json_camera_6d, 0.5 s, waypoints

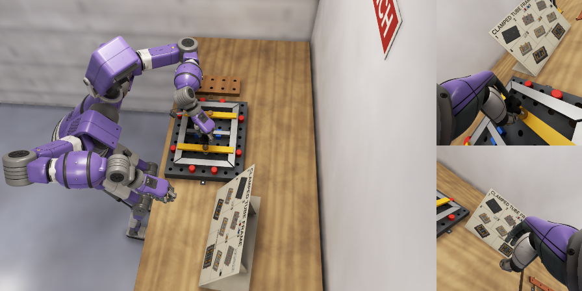R -198 177 1346, 2 57 82, 99 7 -7, 40, tips 15 19 124, 24 75 126, 7 75 126, -10 41 66. L -57 -31 1694, 3 57 82, -81 -47 35, 22, tips 15 -21 124, 15 -71 125, 6 -45 63, -10 -43 56. Base. Camera 1529, -2 -57 -82
{"right": {"position": [-0.198, 0.177, 1.346], "rotation": [0.102, -0.820, 0.563, 0.995, 0.073, -0.075], "gripper": 0.040, "thumb": [0.015, 0.019, 0.124], "index": [0.024, 0.075, 0.126], "middle": [0.007, 0.075, 0.126], "ring": [-0.010, 0.041, 0.066]}, "left": {"position": [-0.057, -0.031, 1.694], "rotation": [-0.584, 0.675, -0.451, -0.811, -0.467, 0.351], "gripper": 0.022, "thumb": [0.015, -0.021, 0.124], "index": [0.015, -0.071, 0.125], "middle": [0.006, -0.045, 0.063], "ring": [-0.010, -0.043, 0.056]}, "base": [0.000, 0.000, 0.000]}

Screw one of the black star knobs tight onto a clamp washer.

{"right": {"position": [-0.199, 0.177, 1.346], "rotation": [0.102, -0.820, 0.563, 0.995, 0.073, -0.075], "gripper": 0.040, "thumb": [0.015, 0.019, 0.124], "index": [0.024, 0.075, 0.126], "middle": [0.007, 0.075, 0.125], "ring": [-0.010, 0.041, 0.065]}, "left": {"position": [-0.058, -0.026, 1.700], "rotation": [-0.584, 0.675, -0.451, -0.811, -0.467, 0.352], "gripper": 0.007, "thumb": [0.016, -0.035, 0.121], "index": [0.016, -0.057, 0.122], "middle": [0.006, -0.045, 0.063], "ring": [-0.010, -0.043, 0.056]}, "base": [0.000, 0.000, 0.000]}
